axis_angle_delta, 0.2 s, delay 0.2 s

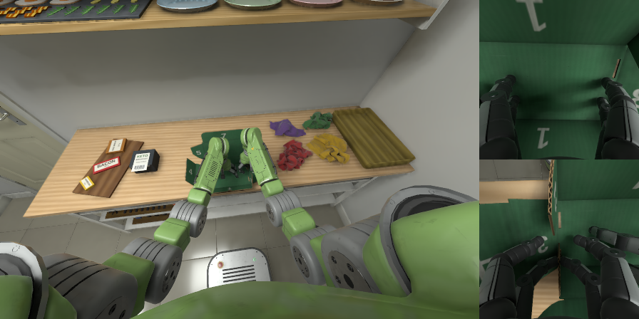R 547 -117 908, 1 0 -100, 0 100 0, 44, tips 18 -30 146, 18 30 147, -18 7 144, -18 -7 145. L 543 23 876, 2 0 -100, 0 100 0, 126, tips 18 72 147, 18 -74 147, -18 -74 147, -18 72 148. Base. Camera 101 -9 1659, 56 -7 -82, -13 -99 0

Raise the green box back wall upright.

right position: 0.1 -0.1 -0.1; rotation: -0.07 0.99 -0.14 0.3; gripper: 4.4; thumb: 0.0 0.0 0.0; index: 0.0 0.0 0.0; middle: 0.0 -1.1 -0.5; ring: 0.0 1.2 -0.5
left position: -4.2 -0.6 6.9; rotation: -0.08 -1.00 0.00 10.0; thumb: 0.1 0.1 0.0; index: 0.0 0.0 0.0; middle: 0.0 0.0 0.1; ring: 0.0 0.1 -0.1
base: 0.0 0.0 0.0
